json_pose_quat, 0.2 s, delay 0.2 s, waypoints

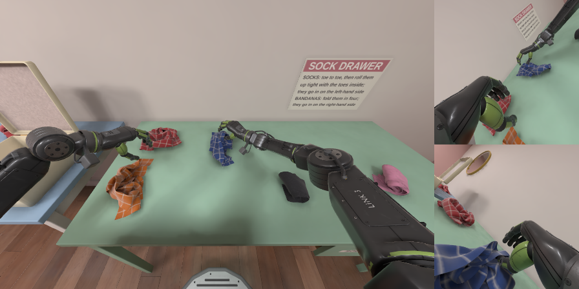R 723 -28 257, 49 55 -67, 45 50 74, 30, tips 15 24 124, 21 69 126, 4 69 125, -13 69 122, -27 72 109. L 480 271 368, 29 -19 -94, -77 54 -35, 47, tips 15 -16 124, 21 -78 126, 4 -78 125, -12 -78 122, -28 -80 109. Base. Head 0 42. Camera 107 2 734, 74 0 -67, 0 -100 0
{"right": {"position": [0.723, -0.028, 0.257], "rotation": [0.143, 0.327, 0.853, 0.380], "gripper": 0.030, "thumb": [0.015, 0.024, 0.124], "index": [0.021, 0.069, 0.126], "middle": [0.004, 0.069, 0.125], "ring": [-0.013, 0.069, 0.122], "little": [-0.027, 0.072, 0.109]}, "left": {"position": [0.480, 0.271, 0.368], "rotation": [0.086, -0.453, 0.874, -0.154], "gripper": 0.047, "thumb": [0.015, -0.016, 0.124], "index": [0.021, -0.078, 0.126], "middle": [0.004, -0.078, 0.125], "ring": [-0.012, -0.078, 0.122], "little": [-0.028, -0.080, 0.109]}, "base": [0.000, 0.000, 0.000], "head": [0.000, 0.733]}

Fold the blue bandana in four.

{"right": {"position": [0.722, -0.025, 0.255], "rotation": [0.143, 0.324, 0.854, 0.381], "gripper": 0.019, "thumb": [0.015, 0.030, 0.124], "index": [0.021, 0.064, 0.125], "middle": [0.004, 0.066, 0.125], "ring": [-0.013, 0.062, 0.122], "little": [-0.027, 0.064, 0.109]}, "left": {"position": [0.480, 0.271, 0.367], "rotation": [0.086, -0.451, 0.875, -0.151], "gripper": 0.046, "little": [-0.028, -0.081, 0.109]}, "head": [0.003, 0.733]}
